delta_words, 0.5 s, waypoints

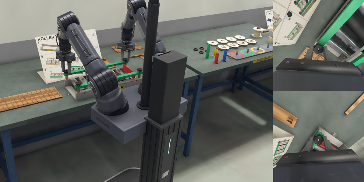R -23 867 1968, 0 100 -1, 95 0 -30, 33. L -380 866 1741, 0 100 0, 91 0 -42, 33. Base. Camera 981, 3 49 87, 100 -6 0

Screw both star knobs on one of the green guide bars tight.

R right 0 cw 61 tipright 1 close 5 L down 1 near 1 cw 62 close 5 B500500500
